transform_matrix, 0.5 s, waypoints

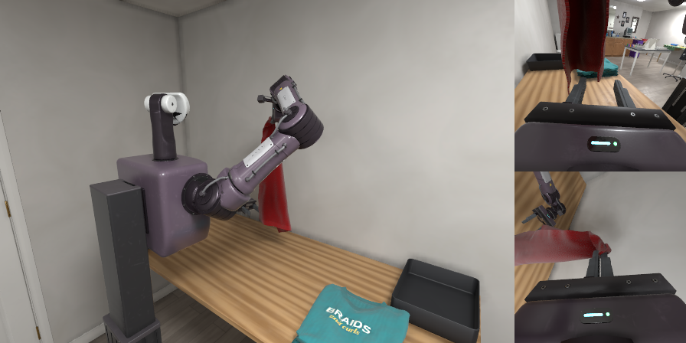R 571 -34 715, 50 70 -50, 39 33 86, 3. L 578 92 246, -32 -94 -6, -95 32 0, 52. Base. Camera -375 -772 779, 73 64 -24, 66 -75 0
right matrix: -0.771 0.391 0.503 0.571 0.628 0.333 0.703 -0.034 0.107 0.858 -0.502 0.715; gripper: 0.003
left matrix: -0.020 -0.946 -0.323 0.578 -0.056 0.323 -0.945 0.092 0.998 -0.001 -0.059 0.246; gripper: 0.052
base: 0.000 0.000 0.000

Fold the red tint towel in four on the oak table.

right matrix: -0.772 0.388 0.503 0.570 0.627 0.335 0.704 -0.034 0.104 0.859 -0.502 0.716; gripper: 0.000
left matrix: -0.022 -0.938 -0.345 0.580 -0.049 0.345 -0.937 0.086 0.999 -0.004 -0.053 0.246
base: 0.000 0.000 0.001
